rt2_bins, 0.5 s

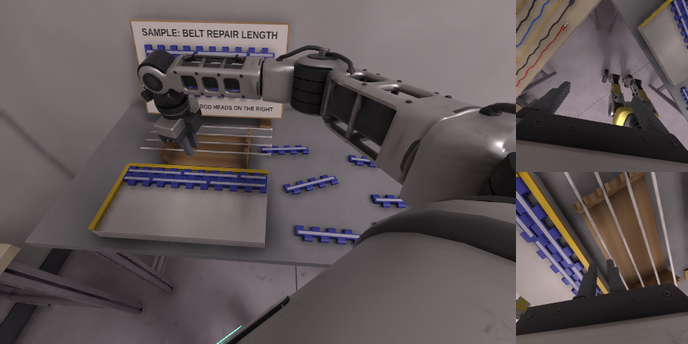R 544 -103 85, 4 -5 -100, 64 -77 7, 19. L 270 300 371, 0 0 -100, 0 -100 0, 110. Base. Head -32 51. Camera 105 -40 483, 54 -33 -78, -53 -85 0

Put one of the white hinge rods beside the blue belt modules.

0 151 134 124 125 126 174 211 128 128 128 128 128 128 0 128 128 128 128 128
